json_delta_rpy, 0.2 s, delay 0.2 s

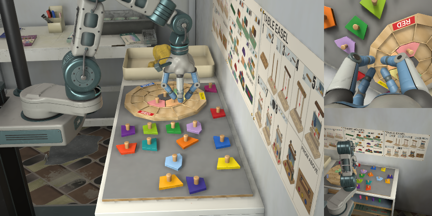R 531 57 87, 1 2 -100, 6 100 2, 27, tips 0 -23 158, 22 0 157, 0 23 157, -22 0 157. Base. Camera 490 -1137 655, -2 89 -46, 100 1 -3

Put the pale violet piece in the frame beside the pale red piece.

{"arm": {"position": {"x": 14.0, "y": -34.9, "z": -6.7}, "rotation": {"roll": -0.5, "pitch": -0.1, "yaw": 10.8}, "grip": 0.18}}
